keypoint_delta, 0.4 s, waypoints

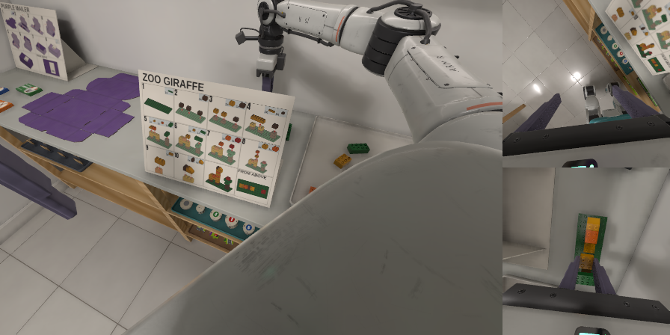R 54 381 588, 0 100 -2, 27 1 96, 30. L -277 204 61, 0 100 0, 80 0 60, 128. Base. Head -37 52. Camera 498, 0 78 62, 100 0 0

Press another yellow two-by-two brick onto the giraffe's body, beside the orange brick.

R480525509504500513497498494 L500500500500500500500500500 E500500
